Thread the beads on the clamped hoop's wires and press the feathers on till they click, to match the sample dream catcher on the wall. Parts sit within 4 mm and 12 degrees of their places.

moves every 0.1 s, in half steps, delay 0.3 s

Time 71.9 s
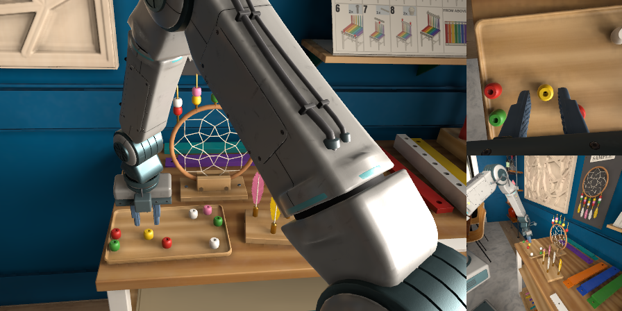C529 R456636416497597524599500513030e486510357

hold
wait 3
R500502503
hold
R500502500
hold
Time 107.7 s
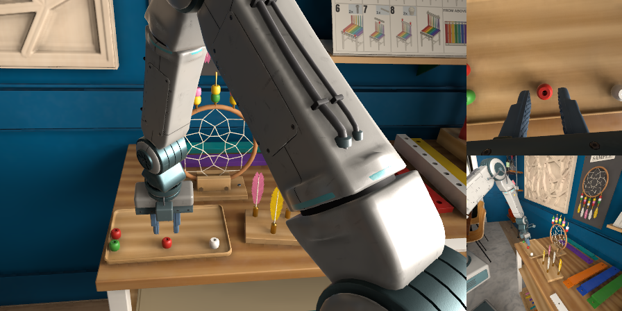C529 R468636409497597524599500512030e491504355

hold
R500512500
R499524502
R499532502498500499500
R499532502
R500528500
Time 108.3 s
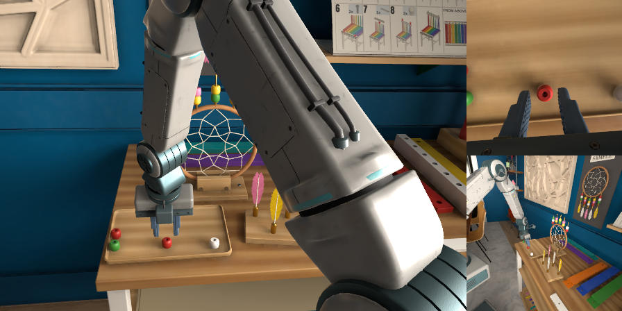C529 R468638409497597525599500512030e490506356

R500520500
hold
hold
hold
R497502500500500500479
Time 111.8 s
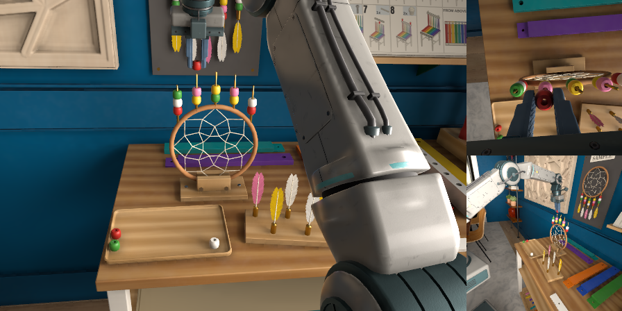C529 R480561466497597524599500513019e512508369

hold
hold
R500504500
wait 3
R499504502
R499508502
R498516499
R500520497
R500522497
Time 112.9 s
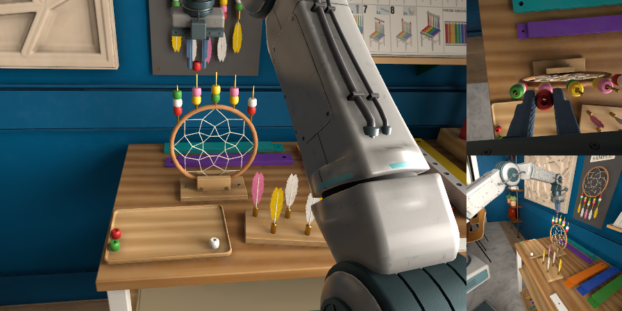C529 R480561466497597524599500513019e512508370

R500526500
R500528500
R500530497
R498524499
R498518499
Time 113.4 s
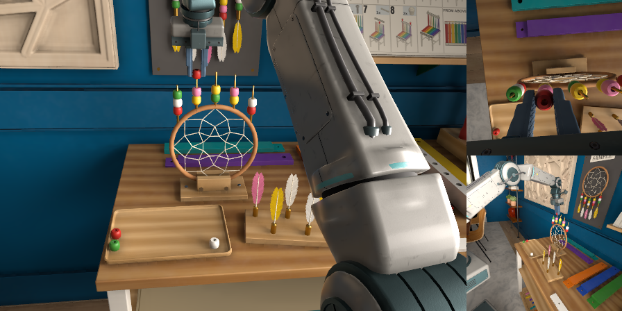C529 R480567466497597524599500513019e512508370

hold
hold
hold
R500502500
R500502500500500500510
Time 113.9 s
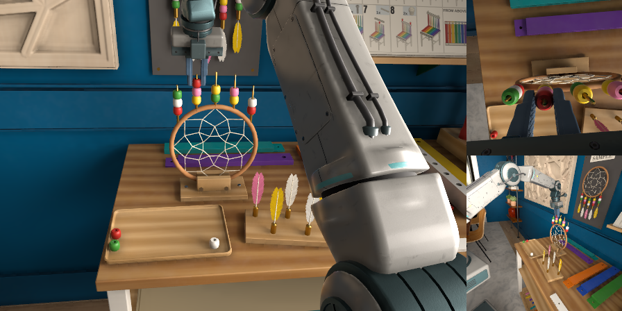C529 R480571466497597524599500513019e512508370

hold
hold
hold
R500502497
R500500483
R505500464
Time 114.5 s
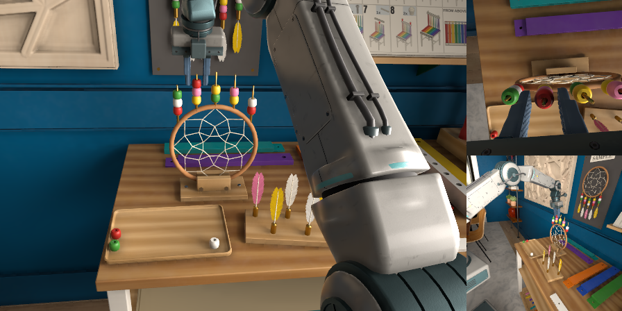C529 R480571466497597524599500513029e513508370

R508508439
R513524422
R517548418
R519568422
R517582428
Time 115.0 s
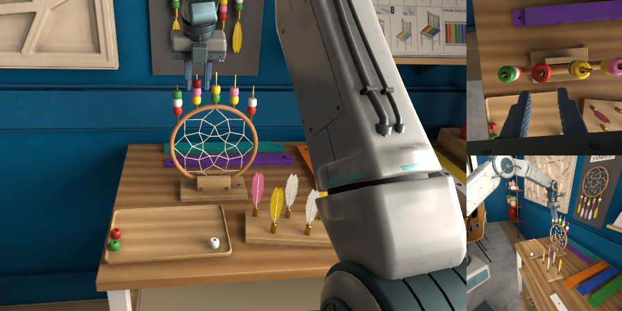C529 R481572456497597525599500513029e514501364

R516586432
R518586433
R519586434
R518586433497500500500
R516588435
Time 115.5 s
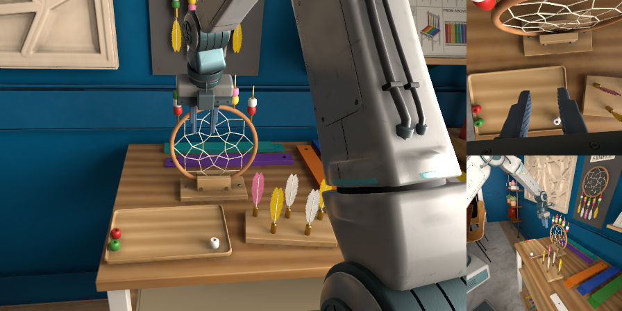C529 R486591437497597525599500513029e517491353

R517588438
R516588439
R514588445500498500500
R512586454
R508578469
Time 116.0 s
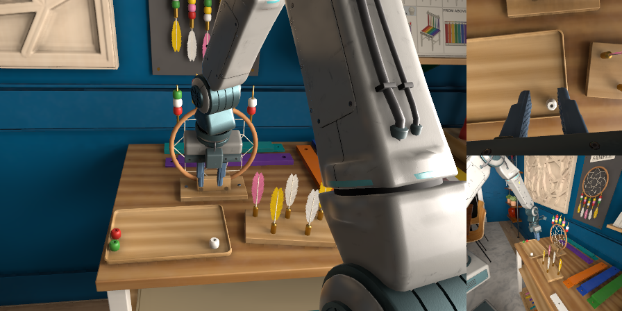C529 R491615420497597524599500513029e515492353

R504564481
R502546491
R500530497
R500514500
R500506500
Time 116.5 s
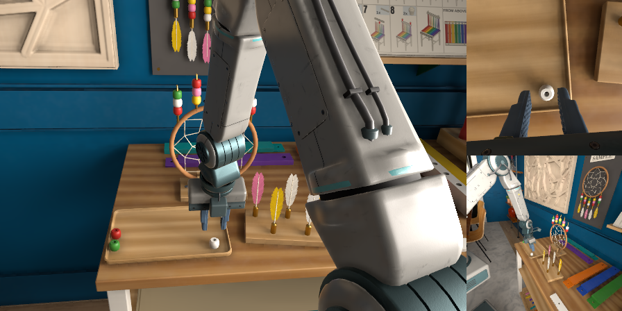C529 R494635410497597524599500513029e507499359

hold
hold
R500512500
R500524500
R500532500
R500534500
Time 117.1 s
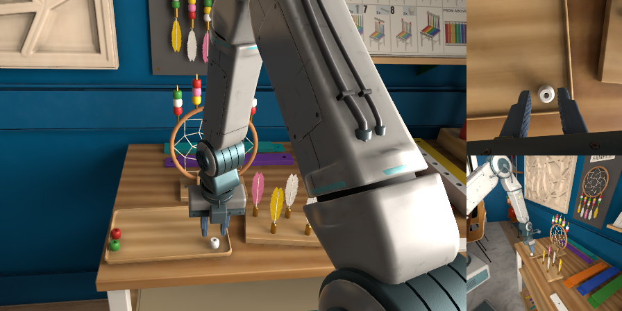C529 R494637410497597524599500513029e506502361

R500528500
R501520498
R500510500
hold
hold
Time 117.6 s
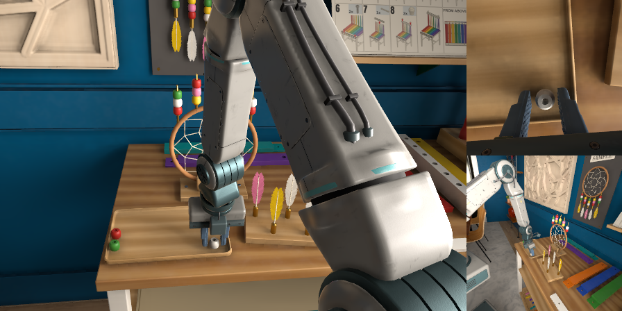C529 R494645410497597524599500513029e503507365

hold
R500502500500500500480
hold
hold
hold
R500492500
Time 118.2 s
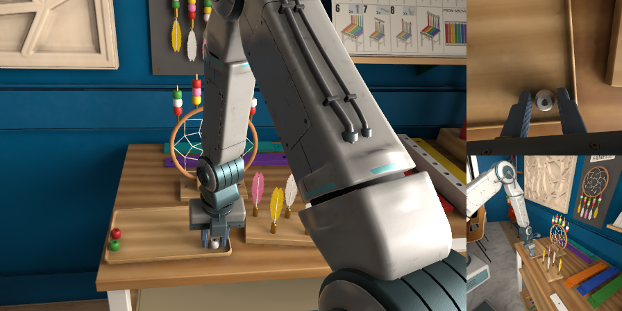C529 R494645410497597524599500513021e503508365

R500476500
R498452506
R498426519
R499410532
R499404542e558450466
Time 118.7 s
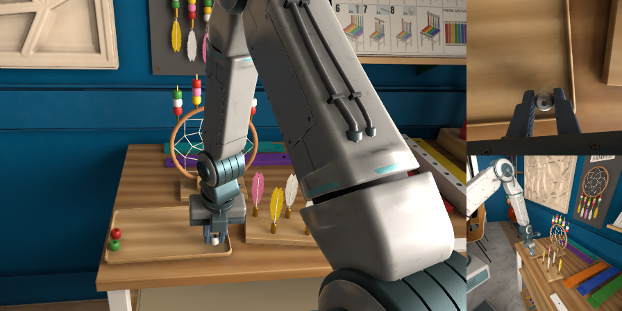C529 R494641411497597524599500513021e504506364

R499404552
R498404556
R497406558
R497406558
R497406558
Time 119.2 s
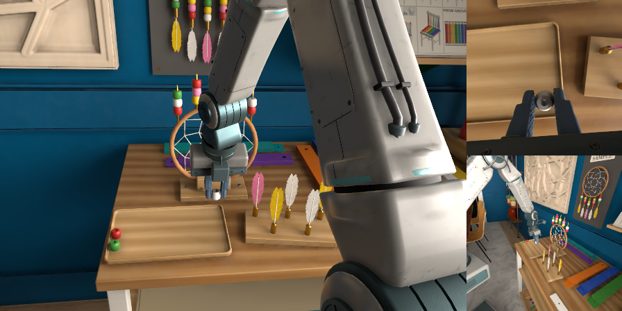C529 R494616421497597524599500513021e516493356

R497406558
R497406558
R498408559503502500500
R498408559
R497408560
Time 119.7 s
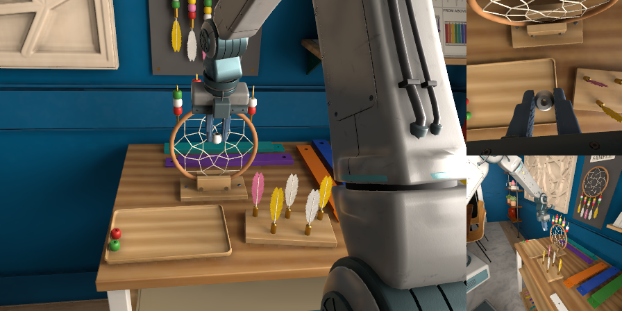C529 R493589436497597524599500513021e522489352

R495416566
R495426574
R492448574
R493474570
R492496557
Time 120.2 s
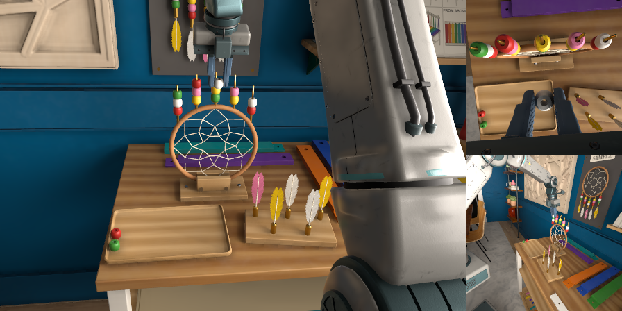C529 R493564453497597525599500513021e523492355

R494508538
R496510519
hold
R499504502
R500504500
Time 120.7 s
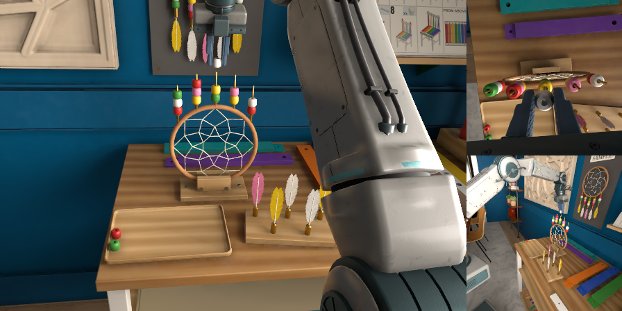C529 R492559467497597525599500513021e519504368

hold
R500506500
R500510500
R500516500
R498518499
R500522497
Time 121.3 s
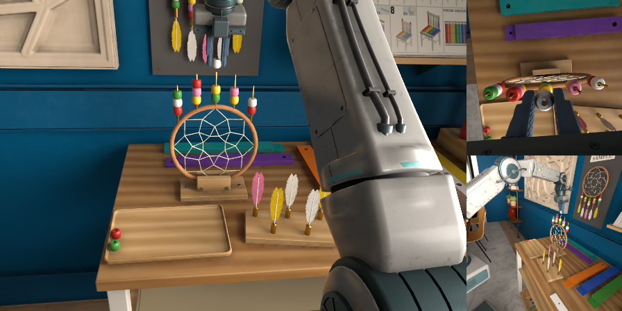C529 R491560468497597525599500513021e519505369

R500526497
R500528500
R500528500
R500526500
R498522499
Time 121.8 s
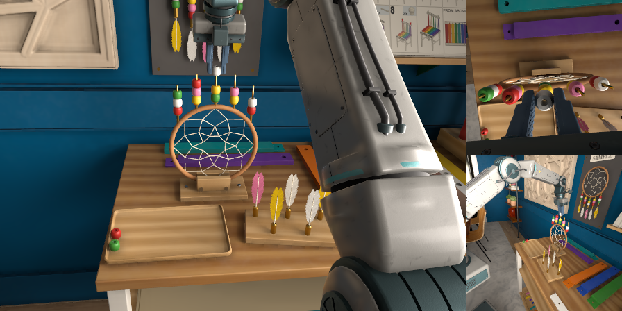C529 R492565467497597525599500513021e519505369

R498514499
hold
R500502500
hold
hold
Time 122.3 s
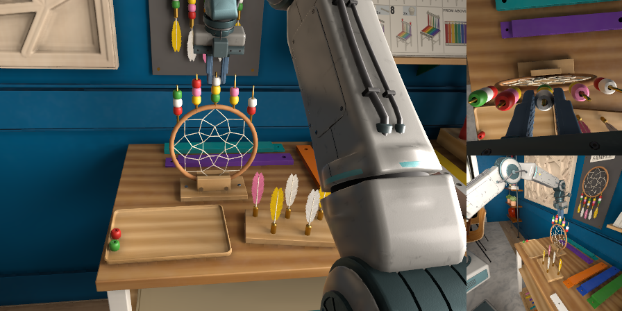C529 R492570468497597525599500513021e519506369

R498502499500500500510
hold
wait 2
R500502490
R502498474
R499502452
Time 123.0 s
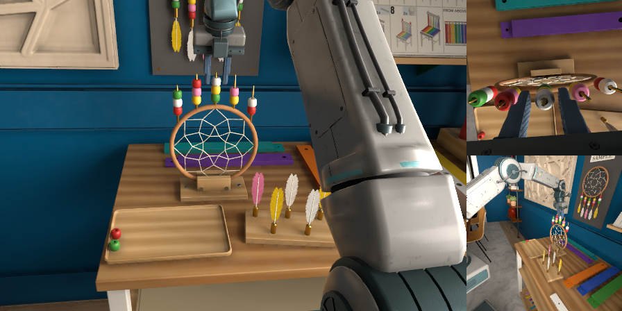C529 R492570467497597525599500513031e519506369

R487512430
R468532423
R448552429
R436568439
R431572446
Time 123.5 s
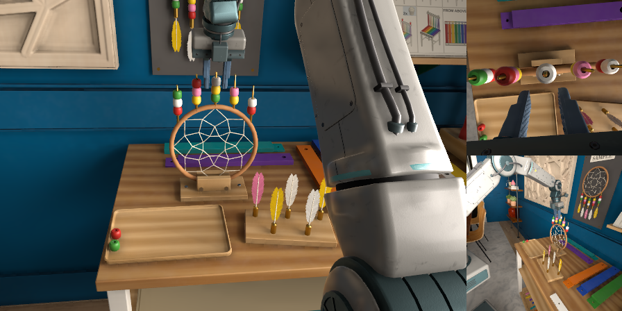C529 R491571458496597525599500513031e520498362

R430572450
R430574450
R430574450497500500500e464514501
R430572450
R432572451
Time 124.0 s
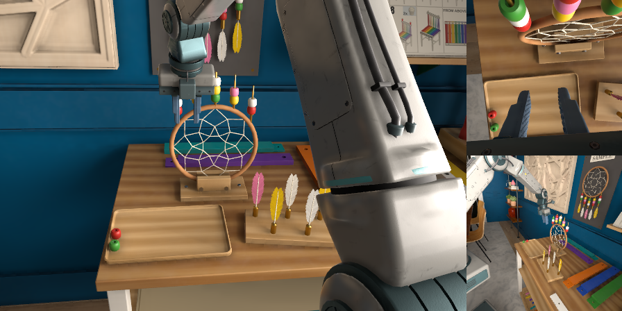C529 R474587442497597525599500512031e512495356

R431574448
R430574450
R433574452
R438578456
R446580459
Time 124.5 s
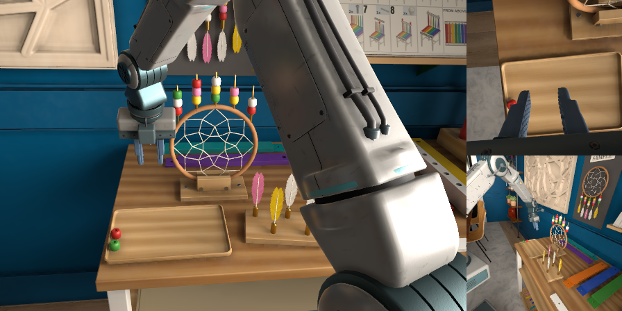C529 R456607428497597524599500512031e499500356

R457576468
R473568480
R487554490
R497538498
R498522499
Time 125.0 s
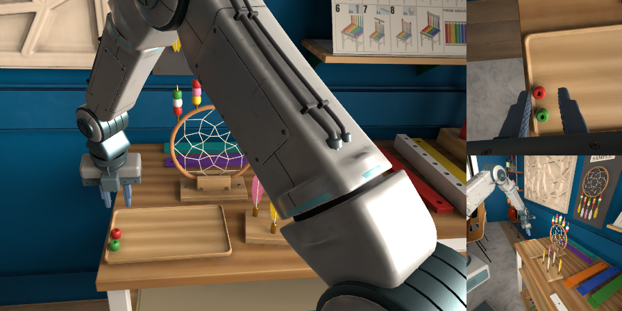C529 R440627417497597524599500512031e484511356

hold
R500504500
hold
hold
R500512500
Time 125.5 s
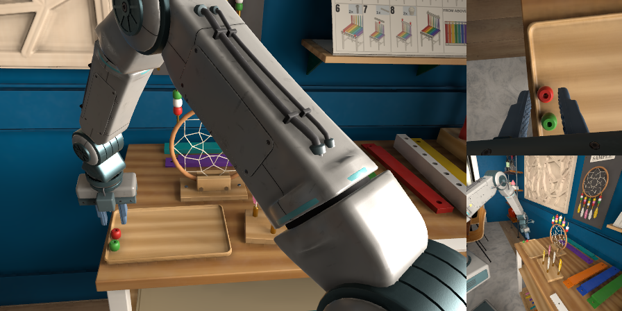C529 R438636416497597524599500512031e479516357

R500522500
R500530500
R500532500
R500526500
R500518500
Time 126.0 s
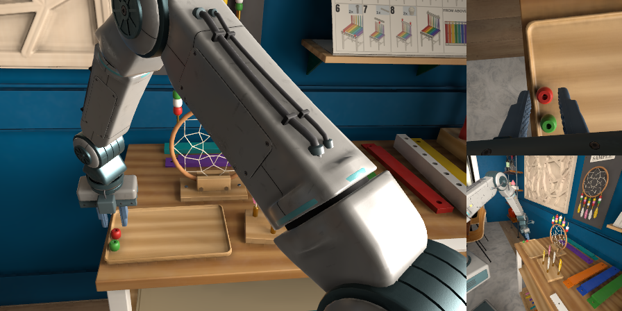C529 R439638416497597524599500512031e479517357

R500510500
hold
hold
hold
R500502500498498499479
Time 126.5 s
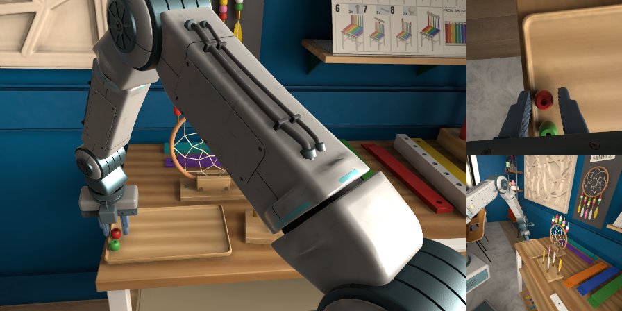C529 R439644416497597524599500512031e477521359

hold
R500502500500500500500
hold
R500494500
R500478500
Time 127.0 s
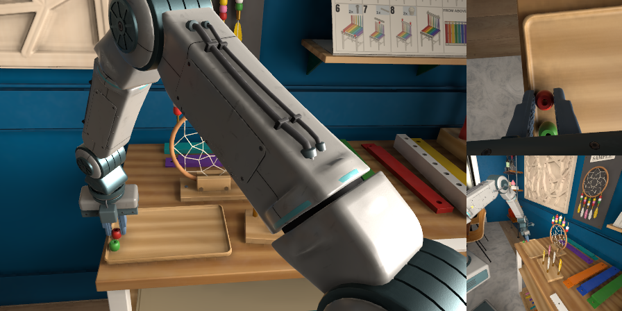C529 R439644416497597524599500513020e477521359

R506456505
R518434513
R533422522
R547420530e564444501
R555422536
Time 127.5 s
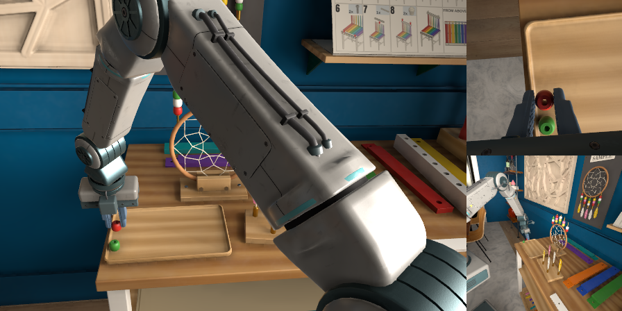C529 R440636417497597524599500513020e479517358

R562424541
R562426541
R562426541
R562426541
R563428542
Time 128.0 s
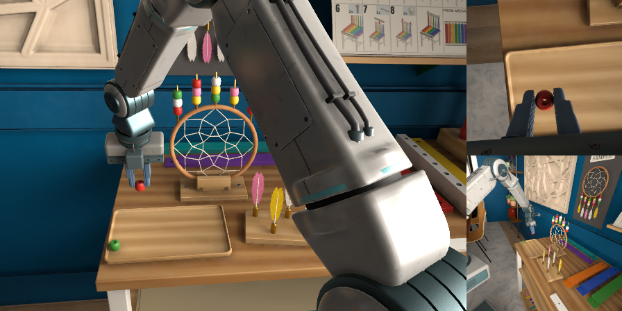C529 R454614426497597524599500513020e495504358

R563428542
R563428542
R562426541503500500500
R562426541
R563428542
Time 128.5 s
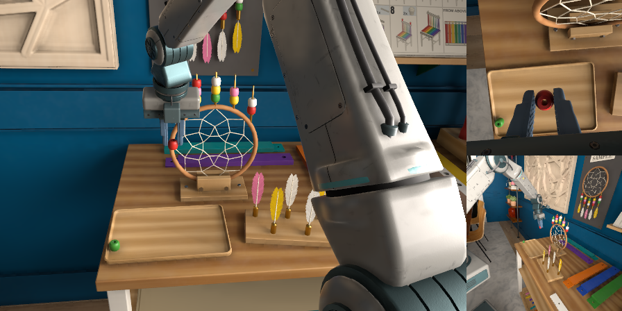C529 R471594437497597524599500513020e509496356

R563428542
R562428544
R560430547
R558438553
R553448560
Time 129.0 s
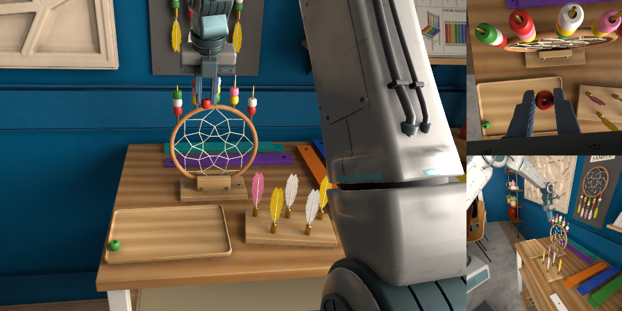C529 R488573448497597525599500513020e520492355

R540464563
R524486561
R510502550
R502510534
R500508517
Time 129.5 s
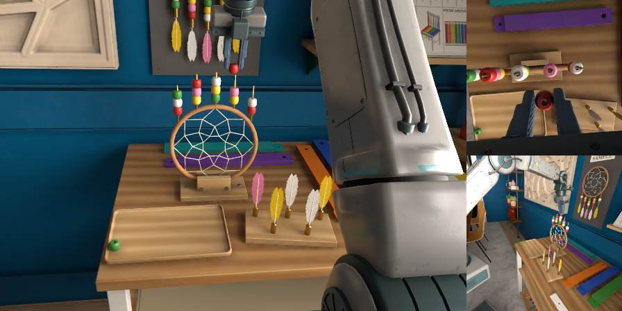C529 R502559463496597524599500513020e525497362

R498506506
hold
hold
hold
hold
hold
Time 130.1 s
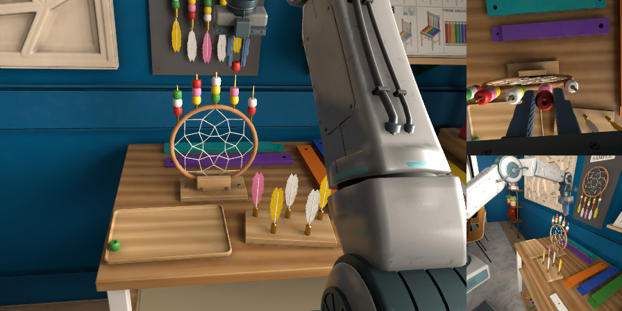C529 R503560469496597525599500513020e524505369

R498500499
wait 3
R500506497
R500512497
R501516498
R501520498
R498524499
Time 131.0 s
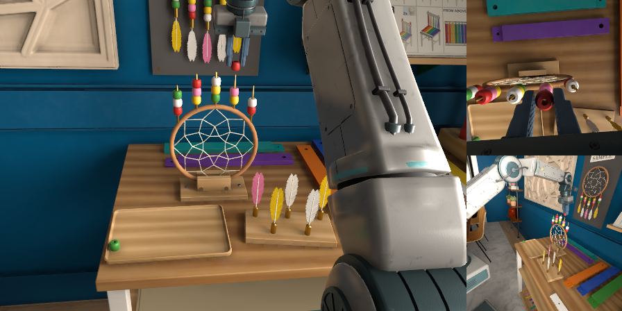C529 R503560469496597525599500513020e524504369

R498526499
R498528499
R498528499
R498526499
R498520499
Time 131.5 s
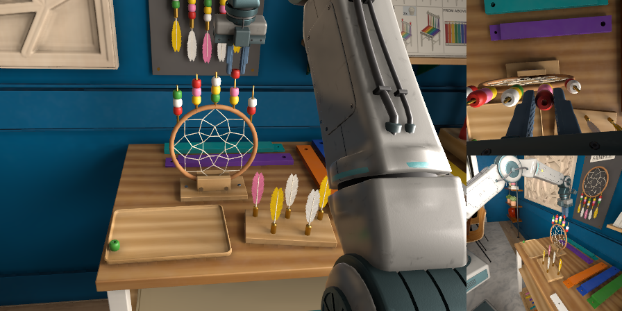C529 R503565469497597525599500513020e525504369

hold
hold
hold
R498502499500500500510
hold
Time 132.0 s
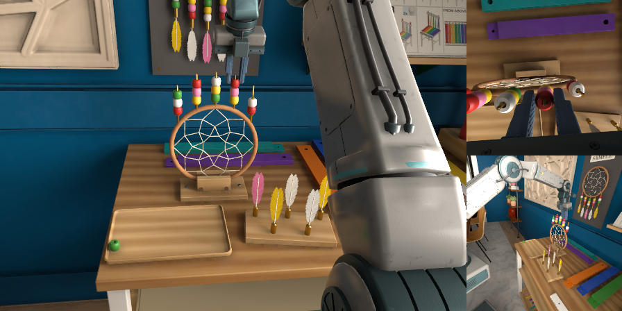C529 R503570469497597525599500513020e525505369

hold
R500502500
R502500491
R504498475
R497500450
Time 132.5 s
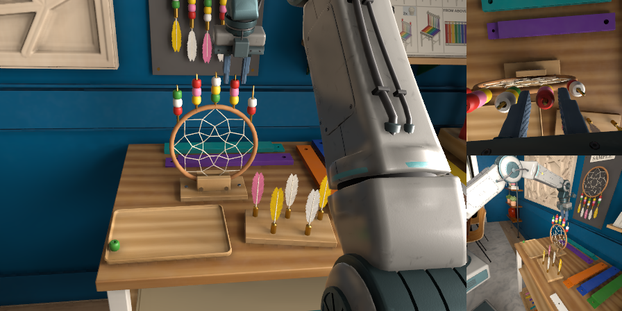C529 R503570469496597525599500513030e525505369

R484512428
R466528419
R448544426e488468459
R436558435
R430564440
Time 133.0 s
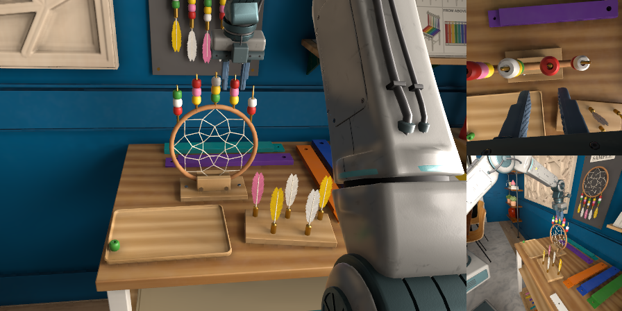C529 R501571457496597525599500513030e525497362

R426564442
R428562443
R429564444
R429564444497502500500
R428564443
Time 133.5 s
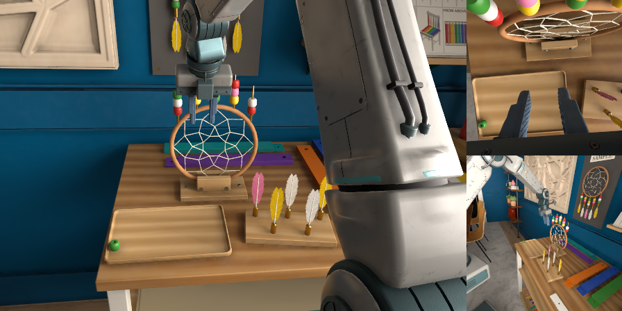C529 R483586440497597525599500513030e519492354

R428564443
R428564443
R429564444
R429566444
R431568446
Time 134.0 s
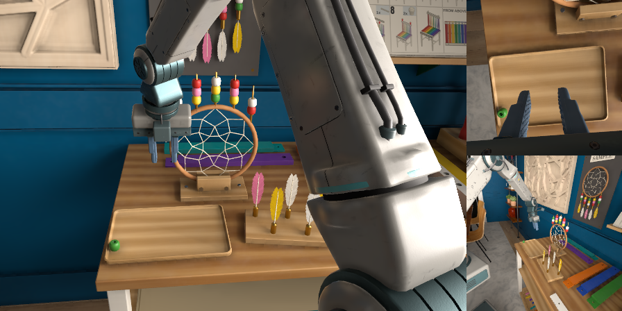C529 R464603425497597524599500512030e506495353

R436570449
R442574454
R455572464
R471566478e467534508
R486552489e482526511
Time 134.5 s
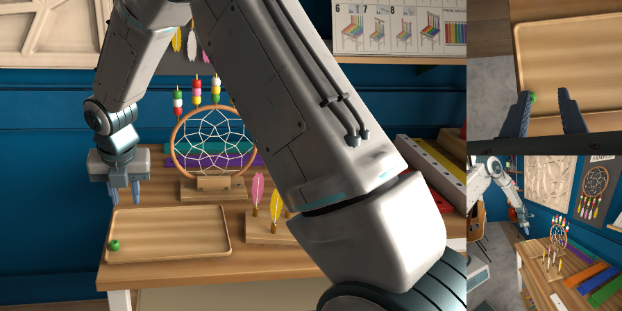C529 R446621411497597524599500512030e489502351

R495538496e490516507
R500522497e495508504
hold
hold
hold
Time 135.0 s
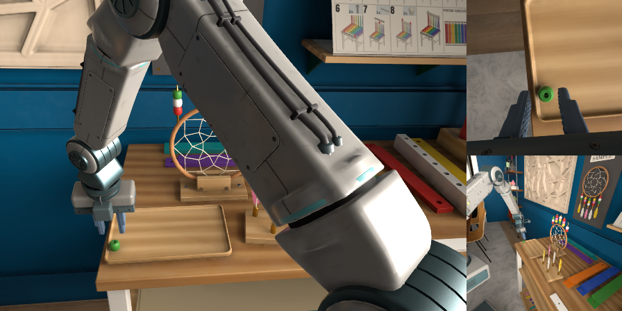C529 R440635407497597524599500512030e480511352

hold
R499514502
R500526500
R500534500
R500534500
R499528502
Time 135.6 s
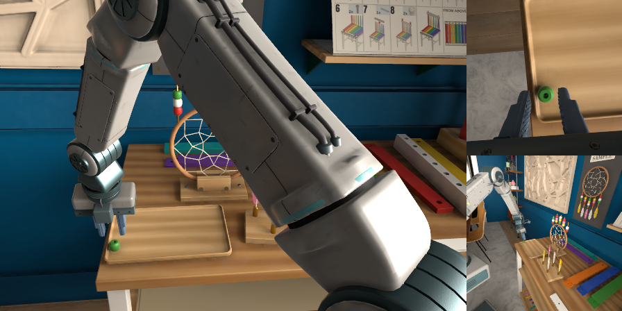C529 R440636407497597524599500512030e479512353

R500520500
R500510500
hold
hold
R500502500499500502479
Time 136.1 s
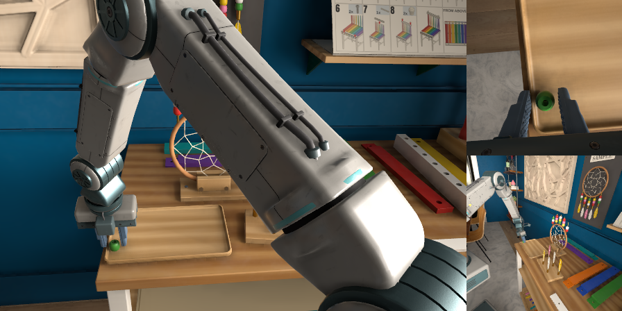C529 R440644407497597524599500512030e476517354

hold
hold
hold
R500492500
R500474500
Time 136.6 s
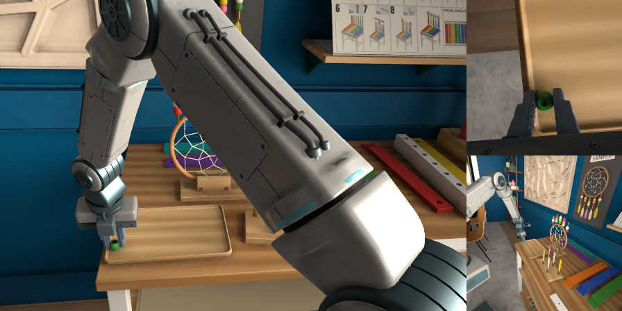C529 R440644407497597524599500512019e476517355

R508452506
R524434518
R542424531
R557424540
R565428546
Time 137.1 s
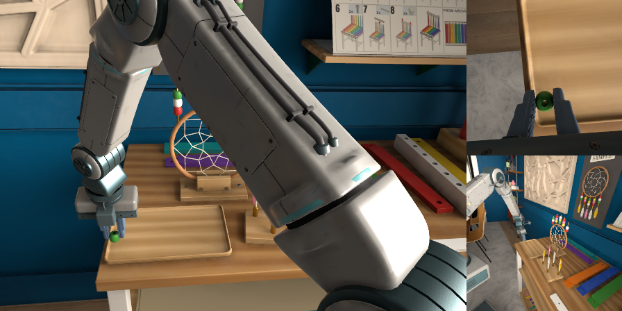C529 R441636408497597524599501512019e479513354

R570432550
R572434551501500498500
R572434551
R570434550
R572434551
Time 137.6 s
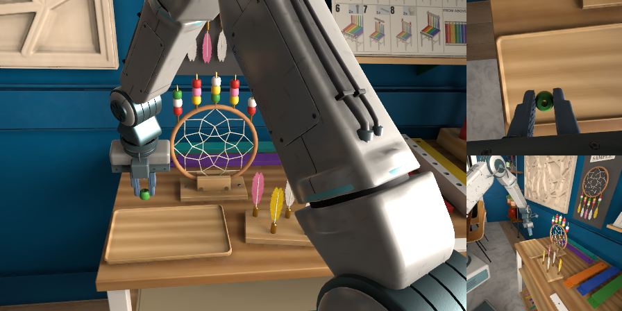C529 R458616419497597524599501512019e497500355

R570434553
R572436551
R572434551
R572436551
R570434553
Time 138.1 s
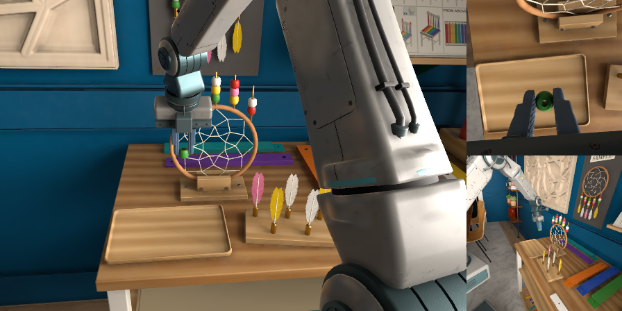C529 R477597433497597524599500512019e513493354

R570436553
R572436554
R571438556
R567444560501500498500
R560452567
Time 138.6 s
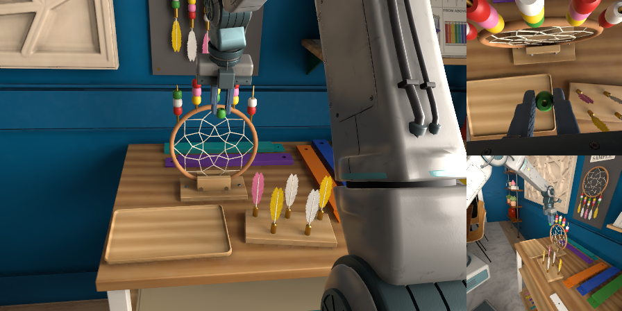C529 R497578447497597524599500512019e524491355

R547468570
R531490566
R515504554
R502510537
R498510519
